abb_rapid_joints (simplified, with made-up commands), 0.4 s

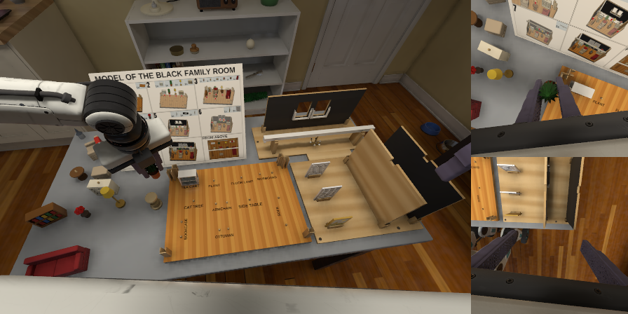R joints -6 97 24 118 -75 103 -151, 330 -410 288, 0 0 -100, 5 -100 0, 128. L joints 100 48 -112 124 73 -81 117, 414 229 128, 21 17 -96, 62 -79 0, 27. Torso joints 387. Base. Head 2 54. Camera 143 3 566, 59 2 -81, 3 -100 0
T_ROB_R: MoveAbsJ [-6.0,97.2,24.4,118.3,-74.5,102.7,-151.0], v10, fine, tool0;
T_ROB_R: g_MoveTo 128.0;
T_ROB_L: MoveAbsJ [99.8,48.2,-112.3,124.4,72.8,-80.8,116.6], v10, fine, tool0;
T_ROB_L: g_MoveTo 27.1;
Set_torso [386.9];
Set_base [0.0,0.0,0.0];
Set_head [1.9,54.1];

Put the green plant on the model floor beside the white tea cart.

T_ROB_R: MoveAbsJ [-6.0,97.3,24.5,118.2,-74.4,102.7,-151.0], v10, fine, tool0;
T_ROB_L: MoveAbsJ [96.8,27.6,-107.6,113.2,77.3,-82.8,125.3], v300, fine, tool0;
T_ROB_L: g_MoveTo 22.5;
Set_torso [386.0];
Set_base [0.1,0.0,0.0];
